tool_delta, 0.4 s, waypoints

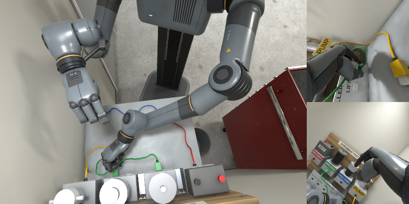R -137 421 121, 23 81 -54, 31 -59 -75, 7, tips 17 30 124, 25 63 125, 6 44 75, -13 40 67. L -161 732 8, 6 78 -63, 84 30 45, 11, tips 17 -27 124, 25 -66 125, 6 -44 75, -13 -40 69. Base. Camera 792, -1 93 37, 100 1 0

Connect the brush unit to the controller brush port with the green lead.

R499500500t500499500i500499500m500500499r500500500 L506501472486501480511t500507500i501493500m500500500r500500498 B500500500
